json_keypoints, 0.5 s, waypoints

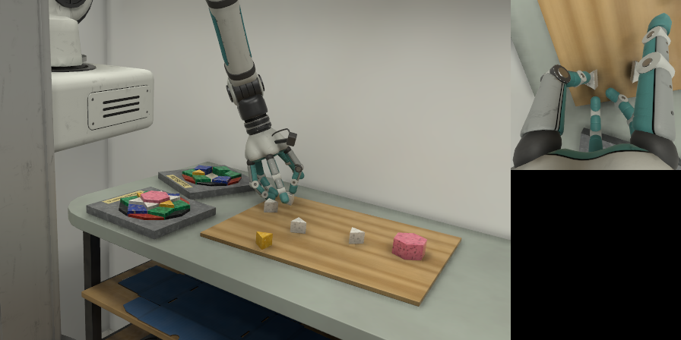R 667 -125 36, 6 -39 -92, -14 91 -40, 36, tips 0 -27 146, 101 -33 139, 15 20 146, -15 20 146, -99 -32 140. Base. Camera -445 -509 416, 89 36 -27, 39 -92 7
{"arm": {"points": [659.3, -78.0, 146.1, 670.7, -150.5, 47.2, 663.0, -100.0, 24.9], "thumb": [0.0, -27.3, 146.0], "index": [101.0, -33.0, 139.1], "middle": [15.1, 20.0, 146.3], "ring": [-15.4, 20.1, 146.1], "little": [-98.9, -32.1, 140.2]}, "base": [0.0, 0.0, 0.000]}

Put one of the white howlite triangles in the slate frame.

{"arm": {"points": [664.5, -104.1, 188.3, 673.3, -164.0, 79.8, 663.7, -102.1, 64.1], "thumb": [0.0, -30.6, 146.4], "index": [112.3, -36.8, 129.6], "middle": [18.1, 24.5, 146.5], "ring": [-17.6, 24.5, 146.3], "little": [-112.3, -36.5, 129.5]}}
